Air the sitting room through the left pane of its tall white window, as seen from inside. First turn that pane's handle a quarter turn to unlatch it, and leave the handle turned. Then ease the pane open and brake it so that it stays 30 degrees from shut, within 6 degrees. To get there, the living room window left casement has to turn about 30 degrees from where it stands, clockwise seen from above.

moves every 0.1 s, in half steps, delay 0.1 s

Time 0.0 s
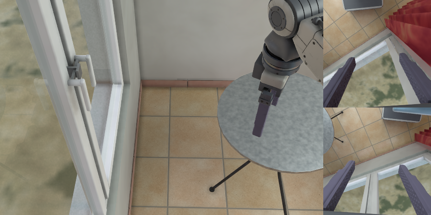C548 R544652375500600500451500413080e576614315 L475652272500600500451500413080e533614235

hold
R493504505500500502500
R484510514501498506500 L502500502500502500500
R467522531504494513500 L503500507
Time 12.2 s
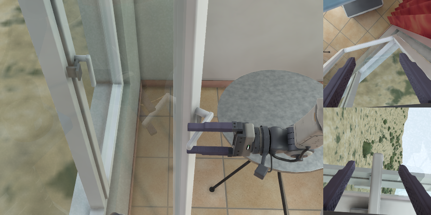C548 R508684387400501504499400499080e573620348 L484652283500600500433500425080e532614235

R580498496
R602498497
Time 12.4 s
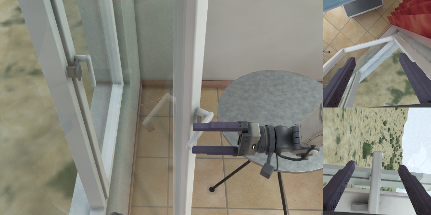C548 R513683386400501503499400499080e576619347 L484652283500600500433500425080e532614235

R612498497
R604498497
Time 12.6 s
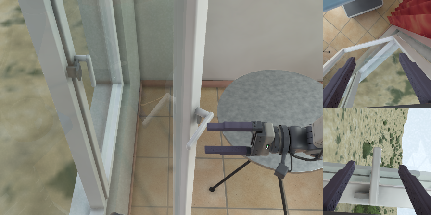C548 R522683386400501503499400499080e580620347 L484652283500600500433500425080e532614235

R583500496
R555500496
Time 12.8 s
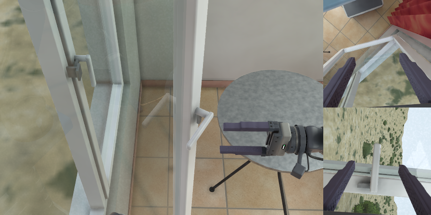C548 R528683386400501503499400499080e582620347 L484652283500600500433500425080e532614235

R529500498
hold
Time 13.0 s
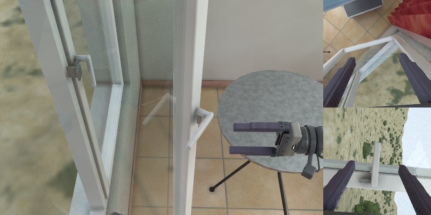C548 R533683386400501503499400499080e584620348 L484652283500600500433500425080e532614235

hold
hold
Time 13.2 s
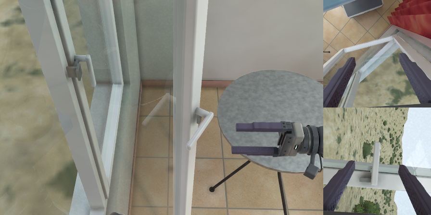C548 R534683386400501503499400499080e585620348 L484652283500600500433500425080e532614235

hold
hold
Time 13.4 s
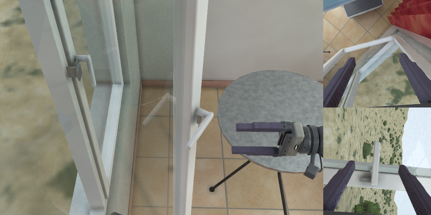C548 R534683386400501503499400499080e585620348 L484652283500600500433500425080e532614235

hold
hold
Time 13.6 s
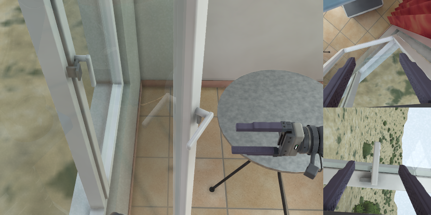C548 R534683386400501503499400499080e585620348 L484652283500600500433500425080e532614235

hold
hold
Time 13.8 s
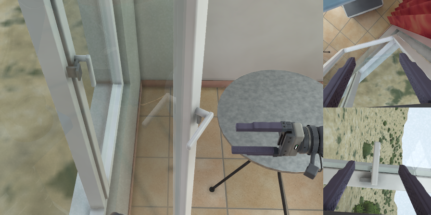C548 R534683386400501503499400499080e585620348 L484652283500600500433500425080e532614235

done
